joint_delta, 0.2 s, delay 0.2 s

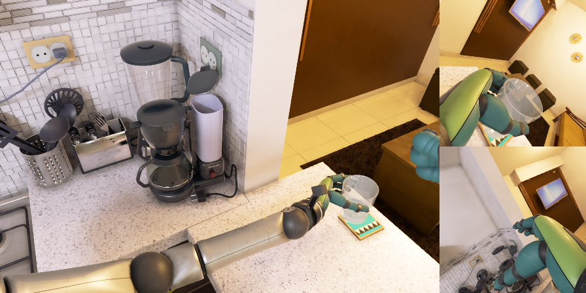R joints 77 33 -8 107 -82 68 -112, 417 -119 612, -21 96 -18, 87 27 40, 96, tips 15 -12 123, 21 106 124, 4 106 125, -13 107 122, -28 104 102. L joints 57 -2 -22 40 -36 -23 134, 892 105 129, 81 -54 -23, -57 -82 -4, 73, tips 15 -1 125, 21 -90 126, 4 -88 125, -13 -86 122, -27 -84 110. Camera 271 -150 767, 45 62 -64, 81 -59 0

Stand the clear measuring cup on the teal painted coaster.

L573447565282120573821485t501470499i500519499m501510498r500505500l500499500
